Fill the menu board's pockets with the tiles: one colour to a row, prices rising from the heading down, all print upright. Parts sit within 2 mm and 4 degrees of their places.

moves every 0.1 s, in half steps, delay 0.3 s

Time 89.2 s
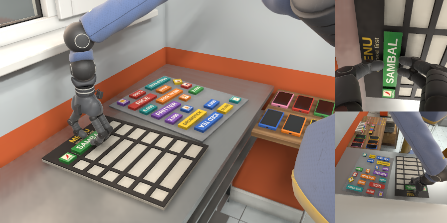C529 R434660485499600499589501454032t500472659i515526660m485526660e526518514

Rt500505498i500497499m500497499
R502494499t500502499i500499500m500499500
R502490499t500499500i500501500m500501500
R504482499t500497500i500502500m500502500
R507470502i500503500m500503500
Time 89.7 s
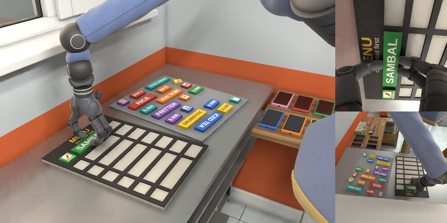C529 R434660485501600499589499454032t500472659i515526660m485526660e525521514

R513464508
R523464520
R536466533498502501500
R552470550e543452509
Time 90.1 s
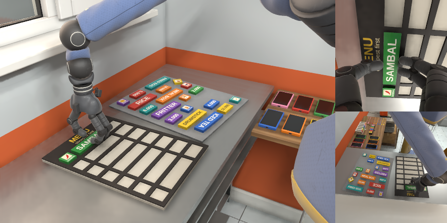C529 R435657485501600500589499454036t500470659i515528660m485528660e526519514

R565476565500502500500e551442509
R578482580500504500500e550436505
R588486589e556432503
R588490591500504500500
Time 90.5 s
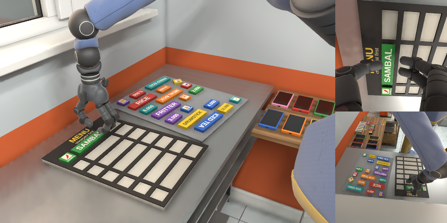C529 R441651492501600499588499453037t500469659i515529660m485529660e533510516

R590494589
R591496592500504500500
R591496592501504502500
R588496591501504502500
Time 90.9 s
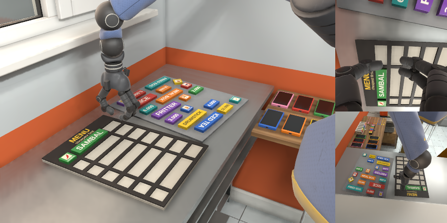C529 R458648510501600499587499451038t500469659i515529660m485529661e545495517

R590496591e532472496
R591496592500504500500e531482498
R590496591
R591496592502504499500
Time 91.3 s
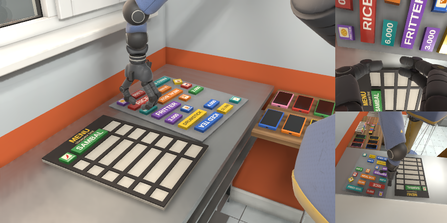C529 R477648529500600499586499448038t500469659i515529660m485529661e554483515

R590498591502504499500
R588496589
R590498591501504502500e518510505
R590500591e517518507
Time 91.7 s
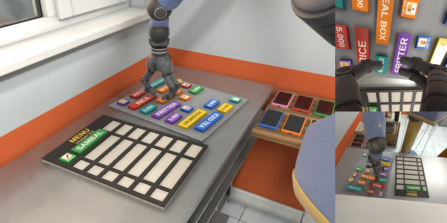C529 R495648549501600499584499446038t500469659i515529660m485529661e561477514

R588502589503504501500e509522508
R582504585502504499500e501528508
R572508573e497536511
R560512561502502499500
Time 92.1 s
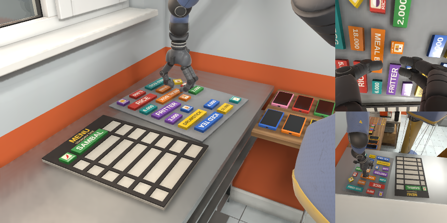C529 R514649568500600499583500444038t500469659i515529660m485529661e566476514

R546512546
R530512528502502499500
R518508515
R508504506
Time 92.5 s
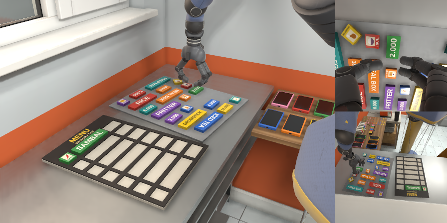C529 R529651585500600499582500442038t500469659i515529660m485529661e568480515

R503498501
hold
hold
hold
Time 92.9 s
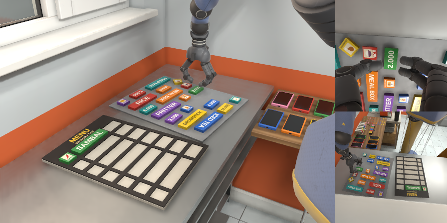C529 R534653590500600500581500442038t500469659i515529660m485529661e567483516

hold
R499498496
R497498497
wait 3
R501506496
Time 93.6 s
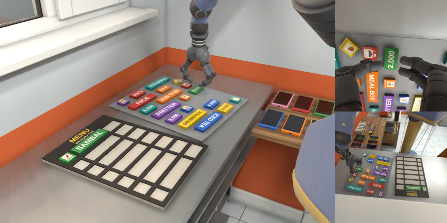C529 R533653590500600500581500442038t500469659i515529660m485529661e567483516

R501516496
R499524498
R499524498
R501520497
R503514497
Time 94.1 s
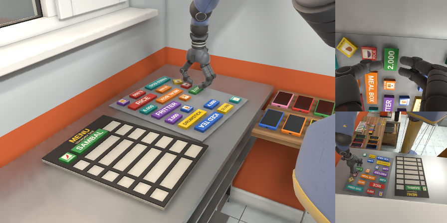C529 R534656589500600500581500442038t500469659i515529660m485529661e567484517

R501506497
hold
hold
hold
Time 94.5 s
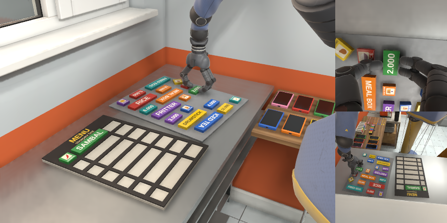C529 R534660590500600500581500442038t500469659i515529660m485529661e565488517

Rt500507500i500495500m500494500
hold
Ri500495500m500494500
Rt500501499i500499499m500498499
Rt500503497i500498498m500497498
Rt500505496i500496497m500496497
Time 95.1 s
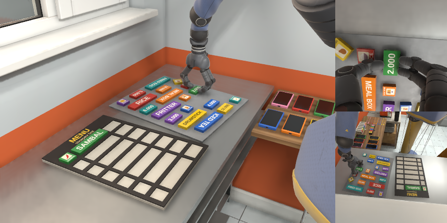C529 R534660590500600500581500442032t500472660i515527661m485527661e565488518

R499494498t500506497i500496498m500495498
R499484498
R498476494
R495474491
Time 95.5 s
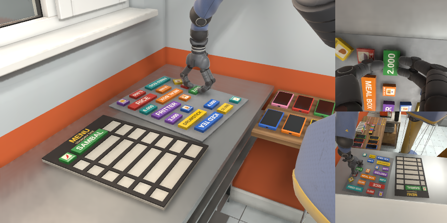C529 R534661590500600500581500442032t500472659i515526660m485526660e565488518

R486476483
R472478473500498500500
R457482457e497498499
R440484446501498502500e494500500
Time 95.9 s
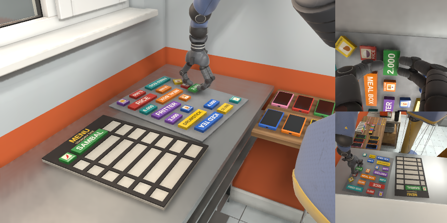C529 R533657589500600500581500442032t500472659i515526660m485526660e566486517

R425486432499496503500e485500499
R415488420499496503500e477502499
R409492414499496503500e475508502
R406494413501496502500e476514504
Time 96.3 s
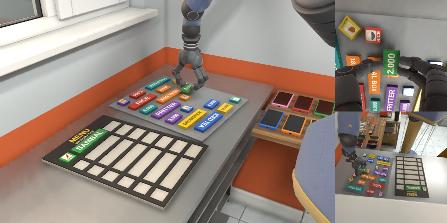C529 R522654579499600501582501443032t500472659i515526660m485526660e566482516

R406498413501494502500
R407498414
R410496416498496501500
R410496416499496503500
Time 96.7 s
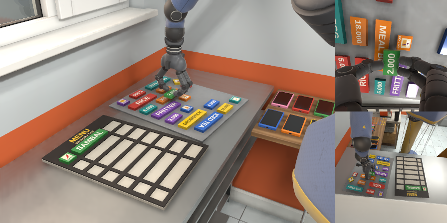C529 R503653562498600501584502446032t500472659i515526660m485526660e564480515

R408498412499494503500e466536507
R409496414e465542507
R406498413499496503500e458548507
R410498416501496502500e456550506
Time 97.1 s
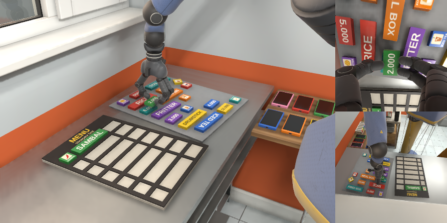C529 R484653545497600501586503449032t500472659i515526660m485526660e558483515

R412498417501496502500e453552505
R421498425501496502500e453552503
R433498437499496503500e461548502
R447500448
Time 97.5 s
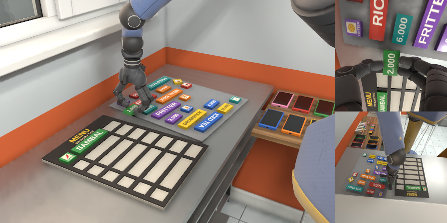C529 R464653527496600500587504451032t500472659i515526660m485526660e551490517

R462498462501498502500
R477498476
R489498485
hold
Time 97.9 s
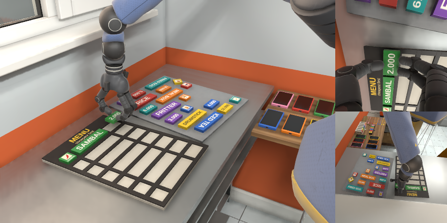C529 R451653514495600500588505453032t500472659i515526660m485526660e544499517

hold
hold
hold
hold
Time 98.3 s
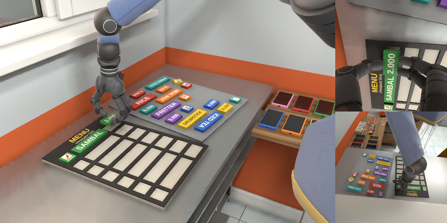C529 R448654512494600500589505454032t500472659i515526660m485526660e542501517

R506494500
hold
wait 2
R501508497
R501518497
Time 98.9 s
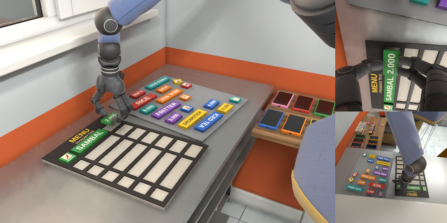C529 R449653512494600500588505454032t500472659i515526660m485526660e542501517

R501522497
R502516499
R504510499
R504506499
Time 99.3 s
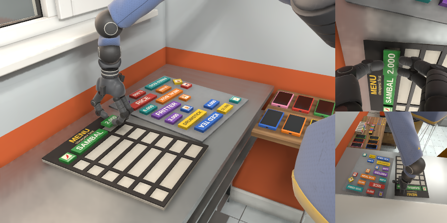C529 R449656512494600500589505454032t500472659i515526660m485526660e541502517

R506502498
R506500498499500498500
R504502499500500494500
R499504498501500489500
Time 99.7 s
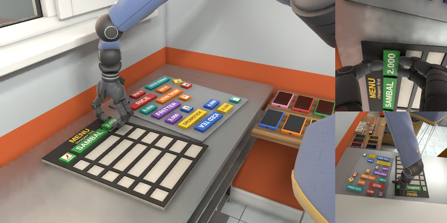C529 R449659512494600500588505454032t500472659i515526660m485526660e540503517

hold
Rt500507496i500497500
hold
hold
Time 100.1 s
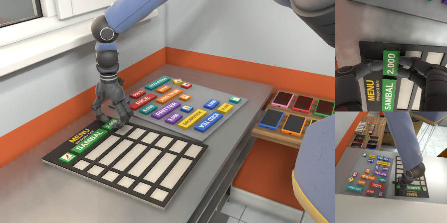C529 R449660512499600500589501454032t500472659i515526660m485526660e538506517

Rt500503499i500498500m500497499
R504496499t500500501i500500499m500499500
R504490499t500498500i500501500m500501500
R504482499t500497500i500503500m500503500
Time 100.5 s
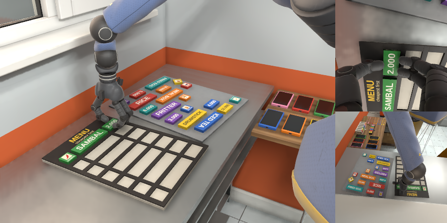C529 R449660512500600500589500454032t500472659i515526660m485526660e537506517

R506472500m500504500
R514464504
R528462514500502500500
R541466522500504500500
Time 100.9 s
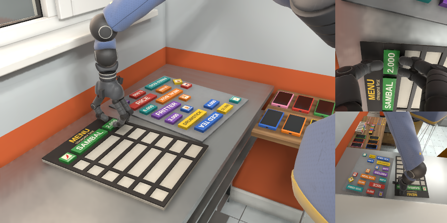C529 R449658512500600500589500454035t500470659i515528660m485528661e538506517

R559472531500506500500
R575476543500508500500t500500499e544458500
R590480551498508501500e548458499
R600486556498508501500
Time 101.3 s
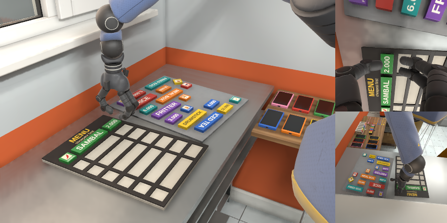C529 R455651516500600500588501452038t500469659i515529660m485530661e543499517

R603494559500510500500
R603500559500510500500
R595506553500508500500e535478497
R587508548500508500500e529488499
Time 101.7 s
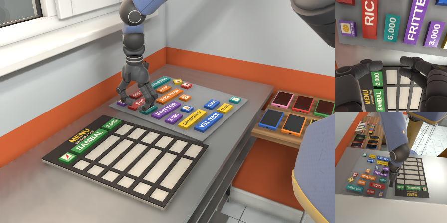C529 R474648527500600500585500447038t500469658i515529660m485530661e554488516

R571512538500508500500e519496500
R556512530
R538512519500504500500
R523508512
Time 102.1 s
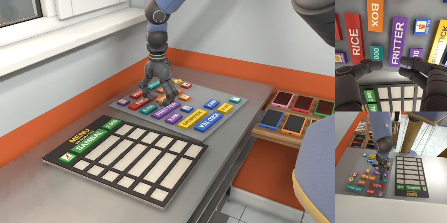C529 R493650538500600500581500441038t500469658i515529660m485530661e563480515

R509504503
hold
hold
hold
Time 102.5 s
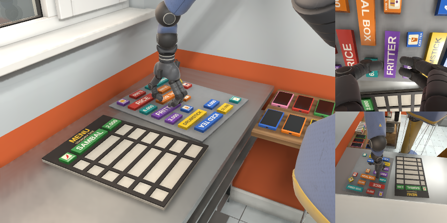C529 R500653542499600500580500439038t500469658i515529660m485530661e565479515

hold
hold
R499498498
hold
R499498498
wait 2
R502506499
R503516503
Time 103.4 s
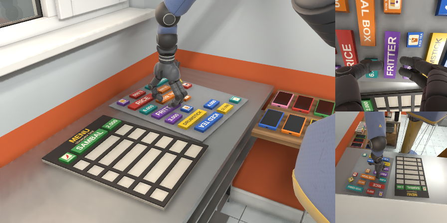C529 R500653542500600500580500440038t500469658i515529660m485530661e565479515

R503524503
R503524503
R504522499
R501516497
R501506497
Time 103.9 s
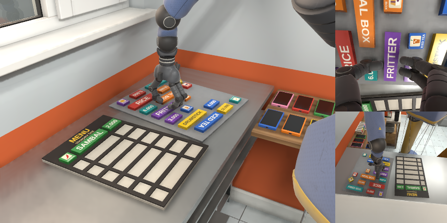C529 R500657543500600500580500440038t500469658i515529660m485530661e563481516

hold
hold
hold
Rt500504501i500496500m500495500
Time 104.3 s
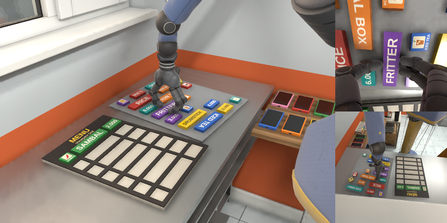C529 R500661543500600500580500440038t500469658i515529660m485530661e561484516

Rt500505500i500495500
Ri500495500m500494500
Rt500499500i500499500m500499500
Rt500501499i500498499m500498499
Rt500503498m500498498
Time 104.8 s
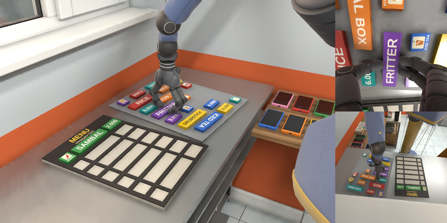C529 R500661543500600500580500440032t500472659i515527660m485527661e562484516

Rt500503498
R499490498t500504498i500497499m500497499
R499480498t500505498i500496499m500496499
R498474494
R494474487500498500500t500506498i500495498m500495498
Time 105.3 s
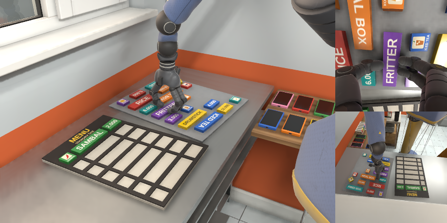C529 R500661543500600500580500440032t500471659i515526660m485526660e561484516

R483478474e496506501
R471480463500498500500e494508502
R457482447500496500500e489514504
R449484433500494500500
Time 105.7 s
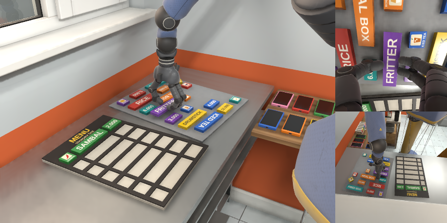C529 R499656541500600500580500440032t500471659i515526660m485526660e563481515

R436488420501494502500
R428492408501494502500
R425494404501494502500
R426496408501494502500e463544508
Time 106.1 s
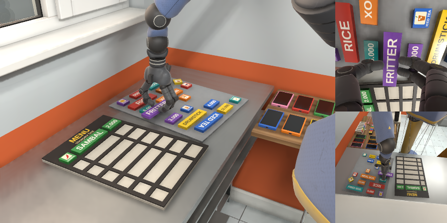C529 R490653530499600500582501443032t500471659i515526660m485526660e562482516

R426498408499494503500e458552507
R426498406499494503500e451554505
R426496408501492502500e449556504
R427496406501492504500
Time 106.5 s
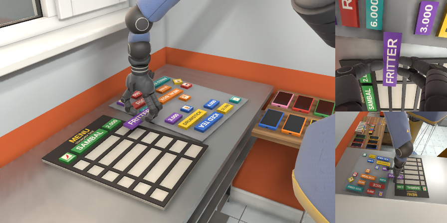C529 R474653511498600501584502446032t500471659i515526660m485526660e556488517

R432498415501494504500
R441500422501496502500
R452500438501496502500
R463498451501496502500
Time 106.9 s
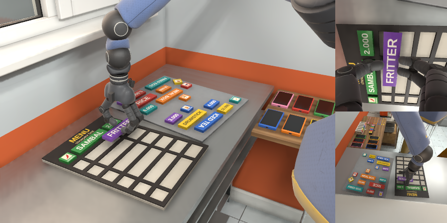C529 R458653491496600501587504451032t500471659i515526660m485526660e546498517

R476498466
R487498479
R494496489
hold
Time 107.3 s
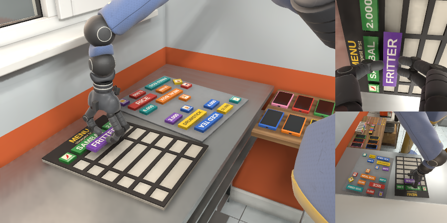C529 R448653479495600501588505453032t500471659i515526660m485526660e537508517

hold
hold
hold
hold
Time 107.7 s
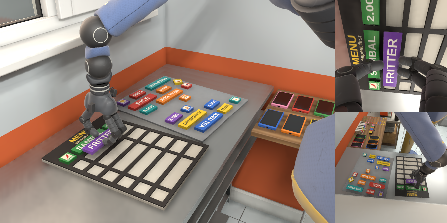C529 R447654478495600501588505453032t500471659i515526660m485526660e535510516

R504496499
hold
R504496499
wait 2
R502506499
R502516499501498502500
R502518499
R503514501
R503510501
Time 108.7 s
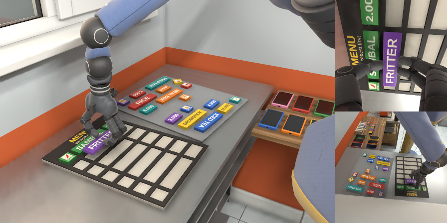C529 R447655478495600501588505453032t500471659i515526660m485526660e535510516

R504506499
R504502499
R506500500499500498500
R503500501498500494500
